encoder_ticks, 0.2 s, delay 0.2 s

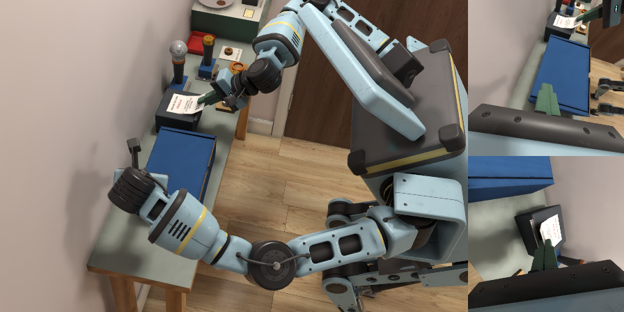R joints 150 27 -107 111 -126 74 4, 635 -87 103, 77 -1 -64, 64 -1 77, 0. L joints 123 35 -54 54 -73 93 -62, 692 239 143, 9 -70 -71, -99 -10 -3, 0. Torso joints 216. Base. Camera 426 944 1093, 7 -65 -76, -98 -19 7
3755,2350,826,3305,614,2890,2095,0,3446,2445,1431,2663,1222,3102,1338,0,216,0,0,2048

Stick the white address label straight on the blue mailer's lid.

3796,2346,887,3245,697,2908,2004,0,3445,2446,1431,2664,1221,3101,1339,0,216,0,0,2048
